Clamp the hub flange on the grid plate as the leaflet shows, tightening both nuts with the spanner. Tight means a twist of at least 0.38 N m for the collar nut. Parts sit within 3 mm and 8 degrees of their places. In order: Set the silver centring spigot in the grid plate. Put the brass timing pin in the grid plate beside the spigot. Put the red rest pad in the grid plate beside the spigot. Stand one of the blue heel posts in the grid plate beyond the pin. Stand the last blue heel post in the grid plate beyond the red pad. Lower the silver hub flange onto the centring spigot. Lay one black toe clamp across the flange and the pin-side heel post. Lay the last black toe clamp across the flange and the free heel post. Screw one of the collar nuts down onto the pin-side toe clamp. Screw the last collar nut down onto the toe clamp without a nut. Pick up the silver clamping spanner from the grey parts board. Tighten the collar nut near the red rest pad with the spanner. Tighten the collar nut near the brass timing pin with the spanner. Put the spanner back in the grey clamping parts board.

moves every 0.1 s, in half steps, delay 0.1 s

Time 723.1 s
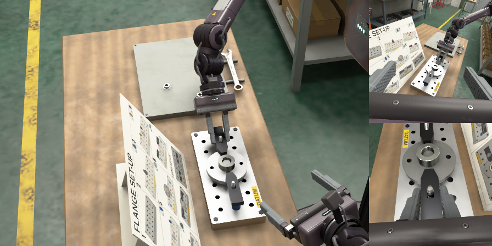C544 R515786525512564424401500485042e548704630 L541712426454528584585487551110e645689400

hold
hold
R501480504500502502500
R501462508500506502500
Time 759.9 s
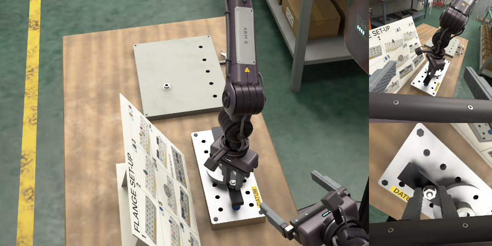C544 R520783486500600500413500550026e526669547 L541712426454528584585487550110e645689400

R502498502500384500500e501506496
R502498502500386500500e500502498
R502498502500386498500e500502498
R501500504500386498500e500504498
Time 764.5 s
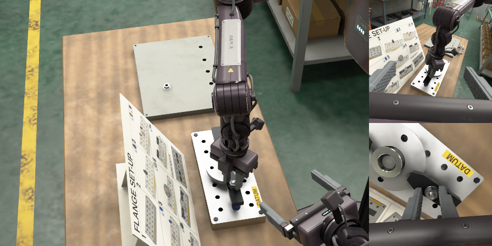C544 R521784487500600500577500436026e524690556 L541712426454528584585487550110e645689400

hold
hold
R501498504500452500500
R501498504500402500500e500474486
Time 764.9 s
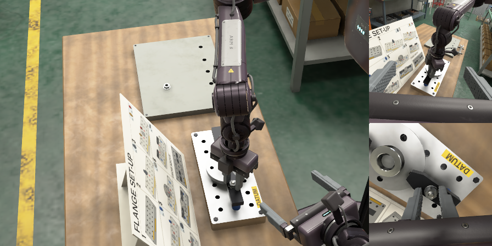C544 R521784487500600500586500448026e523689556 L541712426454528584585487550110e645689400

R502498502500386500500
R502498502500386500500
R502500502500386500500e503468480
R502498502500386500500
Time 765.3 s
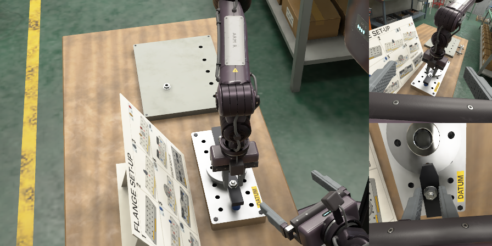C544 R521784486500600500595500532026e523682553 L541712426454528584585487550110e645689400

R501498504500386500500
R501498504500386500500e505468481
R502498502500386500500
R500498502500386500500
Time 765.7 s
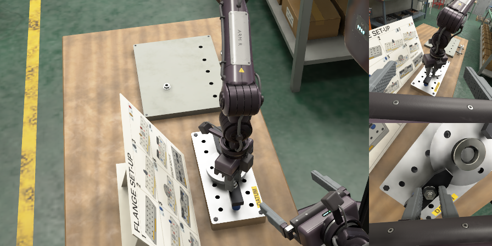C544 R521784486500600500536500593026e524675550 L541712426454528584585487550110e645689400

R502498502500386500500e512466476
R501498504500386500500e509476483
R501498504498386500500e503494494
R501500504500386500500e503502494
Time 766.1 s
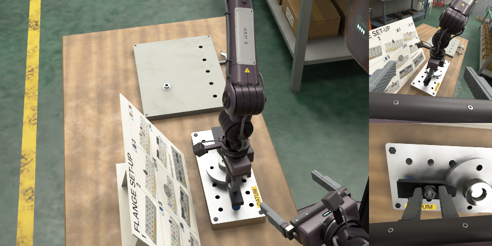C544 R521784486500600500462500592026e526669547 L541712426454528584585487550110e645689400

R499498504500386500500e503502494
R502498502500386498500e500504498
R502498502500386500500e500502498
R502500502500386500500e503504492
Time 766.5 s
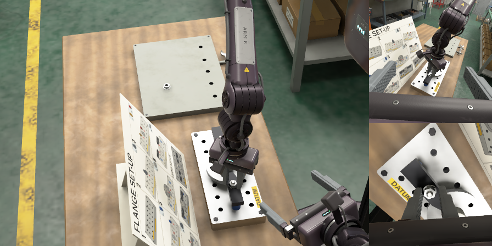C544 R521783486500600500405500530026e526669547 L541712426454528584585487550110e645689400

R502500502500386500500e503504492
R501498504500386500500e500504498
R501498504500386500500e500504498
R502498502500386498500e503504492
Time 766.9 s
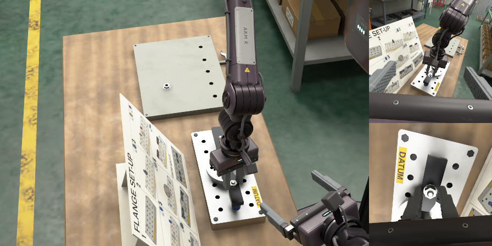C544 R521784486500600500422500437026e526669547 L541712426454528584585487550110e645689400

R502500502500386498500
R502500502500392500474
R502496502500432500500
R501496504500478500500
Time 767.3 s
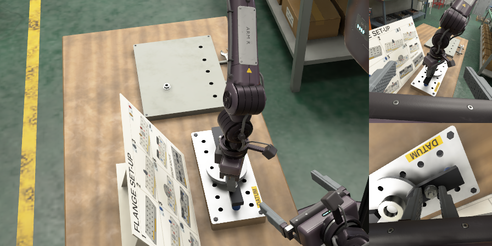C544 R521784486500600500480500402026e527666545 L541712426454528584585487550110e645689400

hold
hold
hold
R501500506500508500500
R501500504500548500500
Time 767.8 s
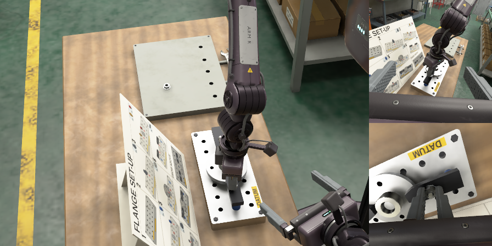C544 R521783486500600500484500401016e528665544 L541712426454528584585487550110e645689400

R501500504500592500500
R501500504500610500500
R501500504500612500500
R501500504500612500500
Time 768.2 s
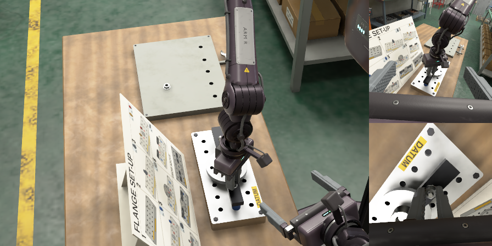C544 R521784486500600500426500433016e525672549 L541712426454528584585487550110e645689400

R501500504500614500500
R501500504500614502500
R501500504500612500500
R501500504500612500500
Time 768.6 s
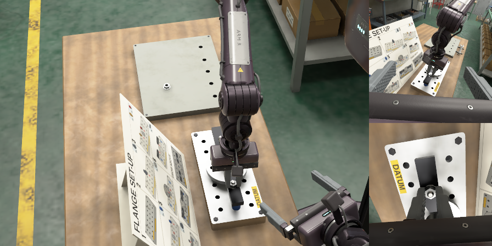C544 R521784486500600500401500512016e523680553 L541712426454528584585487550110e645689400

R501500504500612500500
R501500504500612500500
R499500504500612500500
R499500504500612500500
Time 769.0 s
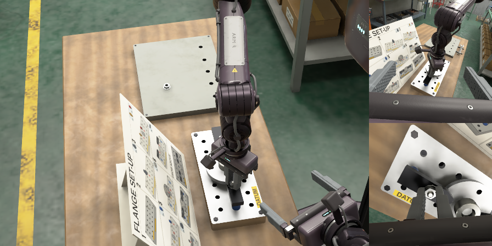C544 R521784486500600500444500583016e523687556 L541712426454528584585487550110e645689400

R499500504500614500500e503514494
R499500504500614500500
R499500504500612500500e502500490
R499500504502612500500e504496490
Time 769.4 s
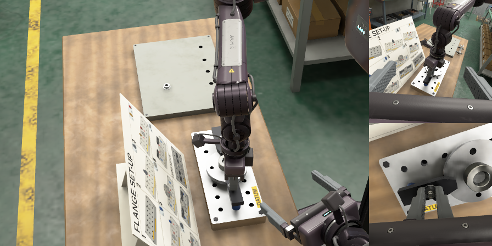C544 R521784486500600500516500599016e524690556 L541712426454528584585487550110e645689400

R499500504502612500500e504496488
R501500504500612500500e502498490
R501500506500612500500e501502492
R501500506500612500500e502500490
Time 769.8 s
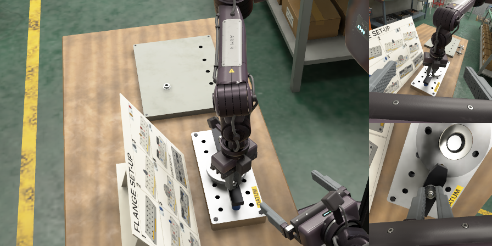C544 R521784486500600500590500543016e523690556 L541713426454528584585487550110e645689400

R501500506500612500500
R501500506500612500500e503504494
R501500506500606500510
R501500504500566500500e503504492
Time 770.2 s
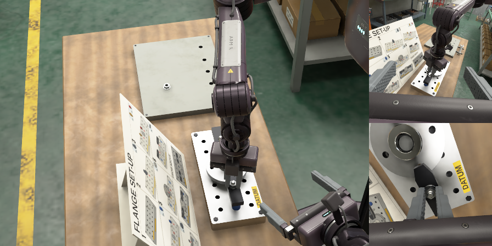C544 R521784486500600500592500461016e524691556 L541712426454528584585487550110e645689400

hold
hold
hold
hold
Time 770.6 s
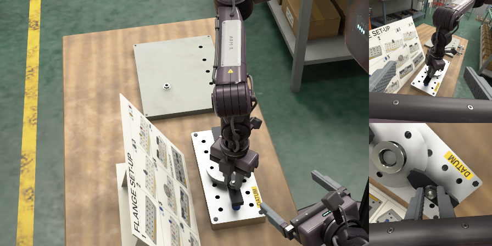C544 R521784486500600500583500444026e524691556 L541712426454528584585487550110e645689400

R502498502500500500500
hold
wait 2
R501482506500498500500e497482491
R498466514502496498504e494464499
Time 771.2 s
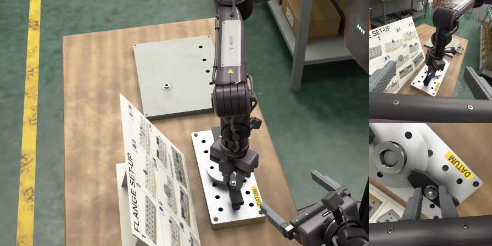C544 R521784486500600500583500444026e524691556 L541712426454528584585487550110e645689400

R490464535507486497500e492448501
R484472558511476494500e491438505
R475482579516468490500e495434505 Le492504499
R468490596520462491500e499446508
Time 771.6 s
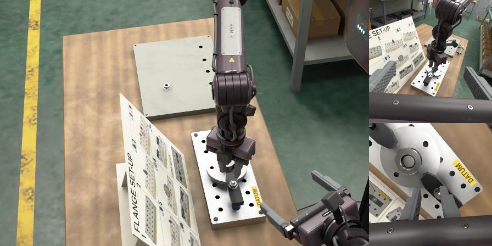C544 R519777493502600505588500453030e522680558 L541712426454528584585487550110e645689400

R462494603524458492500e499466508
R462498607525456494500e499476508
R462498607525456496500e501478504
R462496607527456498500
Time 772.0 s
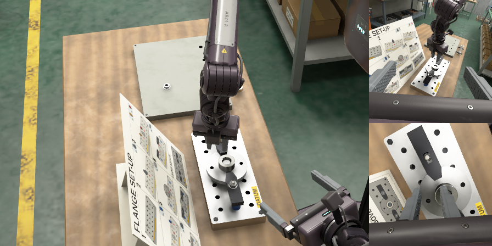C544 R510776518503597525599500486030e521668562 L541712426454528584585487550110e645689400

R460498607526454500500
R456498606526456504500
R456500606525456506500
R456500604525456508500
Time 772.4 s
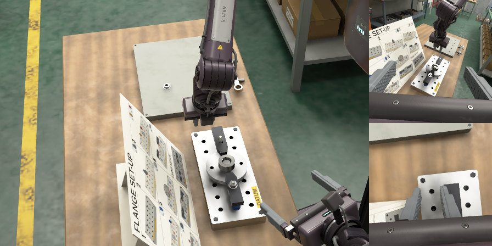C544 R501776541491590543598500521030e521665566 L541712426454528584585487550110e645689400

R456500604523456510500
R457500602523456510500
R455502602522456514500e494506546
R453502600520456515500e494516562
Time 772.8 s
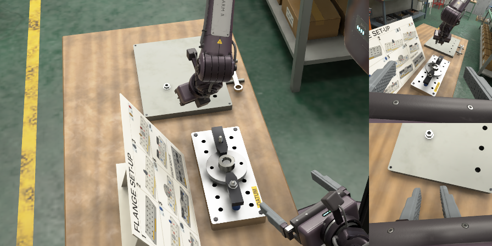C544 R491777564469580551585500552030e520664575 L541712426454528584585487550110e645689400

R455504600519456517500e497526581
R458510596517458517500e504536600
R463522587512466514500e513540606
R469532574507478509500e519540594
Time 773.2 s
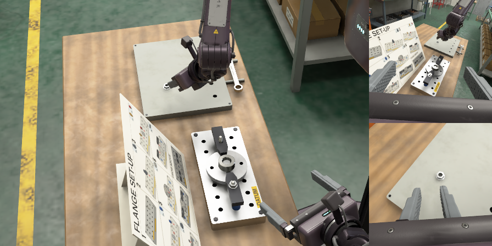C544 R481778585444568548564499577030e521670596 L541712426454528584585487550110e645689400

R477532555503488507500e517532566
R486526534e512524538
R495514515e507516521
R499502504e503504505
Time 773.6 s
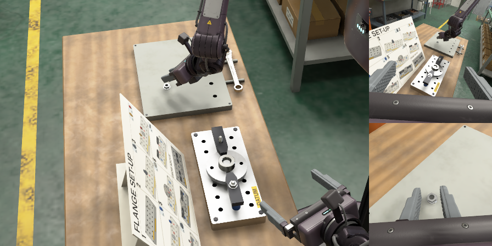C544 R476785595438564545558499581030e525675606 L541712426454528584585487551110e645689400

Re500500498
hold
hold
hold
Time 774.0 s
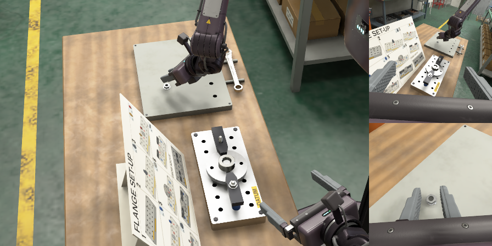C544 R476785595438564545558500581030e525675607 L541712426454528584585487550110e645689400

R502502500
hold
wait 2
R497506504
R493518505e500518500
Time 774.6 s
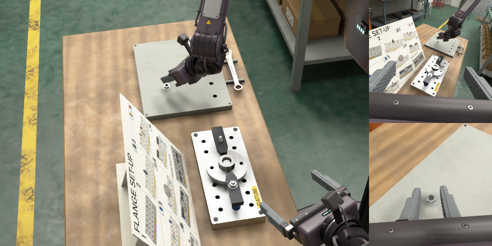C544 R476785595438564545558500581030e525675606 L541712426454528584585487550110e645689400

R493530507e499528504
R493536507e504536503
R497530504e504532499
R502520502e502520500
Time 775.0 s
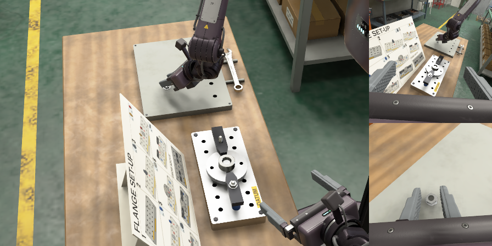C544 R475791596438564545558500581030e525681607 L541712426454528584585487551110e645689400

R502510500e500510500
hold
hold
R502498502500500500470
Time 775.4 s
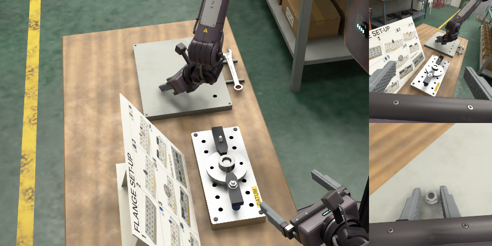C544 R474794596438564545558500581030e526683607 L541712426454528584585487550110e645689400

hold
hold
hold
hold
hold
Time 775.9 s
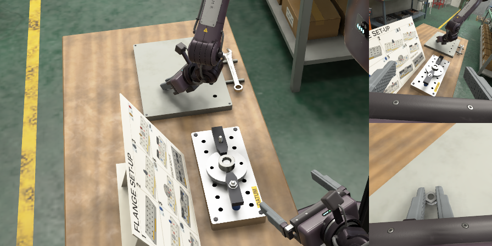C544 R475794596438564545558500581016e526683608 L541712426454528584585487550110e645689400

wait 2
R502484500e506500511
R502466498500498500500e513494533
R508446487500494502500e521490546
R519434473500486502500e528488551
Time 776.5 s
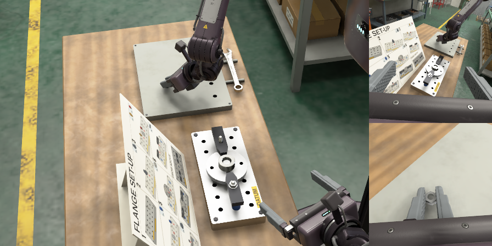C544 R475789595437564544557500582016e529682614 L541712426454528584585487550110e645689400

R530444452500478500500e529500547
R538462433500470500500e524508538
R544474418500464500500e515504521
R547480411500460500500
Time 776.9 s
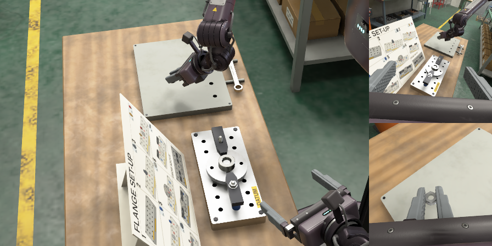C544 R481778583430564532541500591016e534682623 L541712426454528584585487550110e645689400

R552484407500458500500e493482495
R552484405500458502500e483472479
R554486408498458502500e469456456
R554490410498458500500e464452439
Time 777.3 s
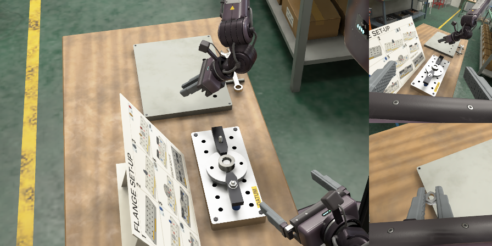C544 R491775565424564512515499599016e533679621 L541712426454528584585487550110e645689400

R548492419500462498500e481480466
R542494430500468498500e500512502
R543496434498468500500e503528507 Le494502499
R549496425498464502500e492528485
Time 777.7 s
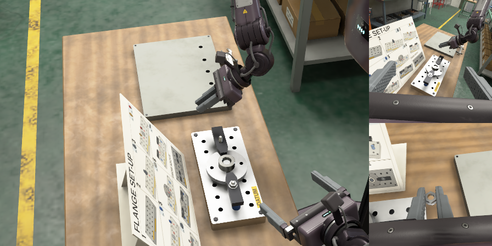C544 R502774544425565488484499599016e529676616 L541712425454528584585487550110e645689400

R550496421498462502500e481520466
R543500426498466500500e487516467
R534506445500476500500e490524476
R521516469500486500500e494530485
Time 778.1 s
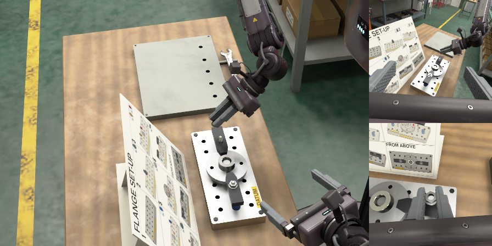C544 R511773528430564469459500591016e526681609 L541712426454528584585487551110e645689400

R510520489498492500500e497528491
R504512501e500514498
R503504505e498508500
hold
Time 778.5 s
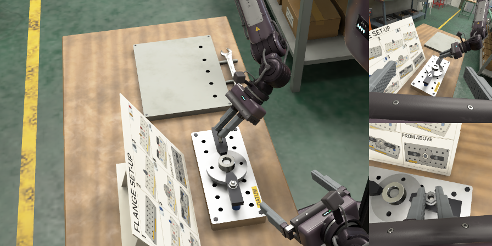C544 R513776525432564465455500589016e526684607 L541712426454528584585487550110e645689400

hold
R502508502
R500514502e502516500
R500518502e504526503
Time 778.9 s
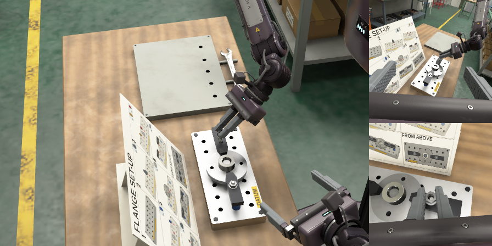C544 R513778525432564465455500589016e526686607 L541712426454528584585487551110e645689400

R501516504e504522503
R503510505e502512500
hold
R504502503500500500500
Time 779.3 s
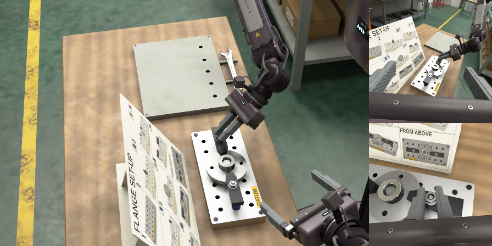C544 R513780525432564465455500589016e526688607 L541712426454528584585487550110e645689400

hold
R504502503500500500517
hold
hold
hold
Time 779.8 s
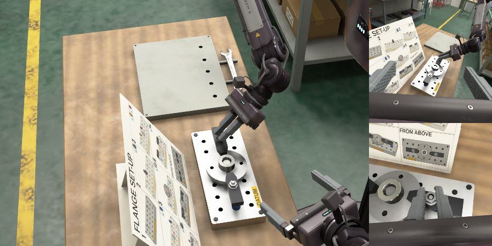C544 R513780525431564466455500589016e526688607 L541712426454528584585487550110e645689400

hold
hold
hold
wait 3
R501498504
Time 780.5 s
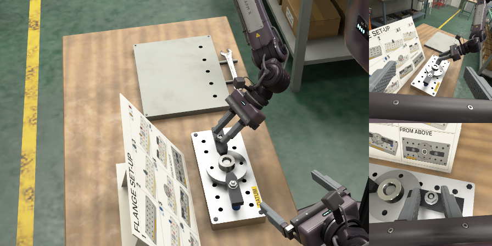C544 R513781525432564466455500589033e526688607 L541712426454528584585487550110e645689400

hold
hold
hold
R504498501506488491500e529504560
R504494501511474482500e551506596
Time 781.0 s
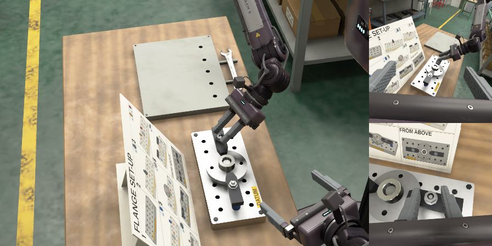C544 R513780524435567464452500587033e528689611 L541713426454528584585487550110e645689400

R503492507516464476500
R505494507520456475500
R503496507522450475500
R502496502528438476500
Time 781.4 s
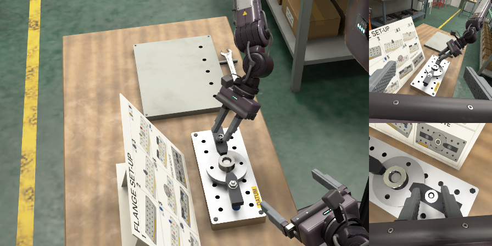C544 R514779525456580458430499571033e534686622 L541712426454528584585487551110e645689400

R504496503534428477500
R503498505537422482500
R503500507538420488500
R503500505539420494500
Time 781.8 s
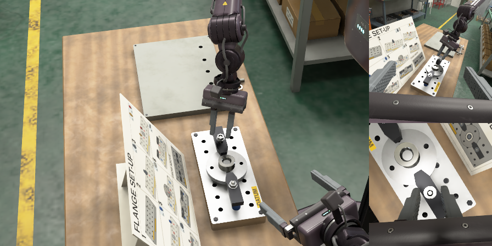C544 R514779526494595469401499517033e527677612 L541712426454528584585487550110e645689400

R504500503538420500500
R504502503534418506500
R503504505527418509495e481470410
R501506504519416509500
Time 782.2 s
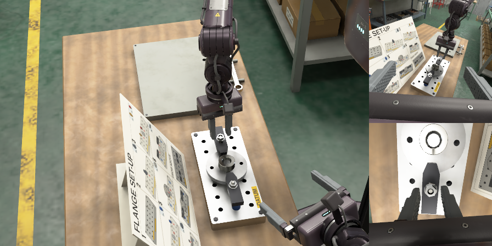C544 R515780526503600494410500456033e521670593 L541712426454528584585487550110e645689400

R501506504511418508500
R501506504505436505500
R502506502502456502472
R500504502500476500500
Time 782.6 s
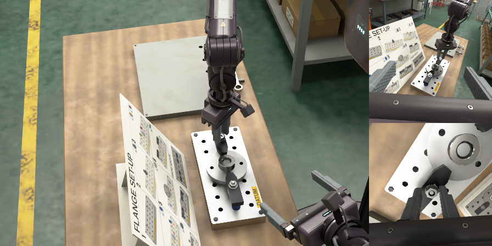C544 R515782526500600500440500420021e520667586 L541712426454528584585487550110e645689400

R503502505
hold
R503502505500510500500
R503502505500550500500
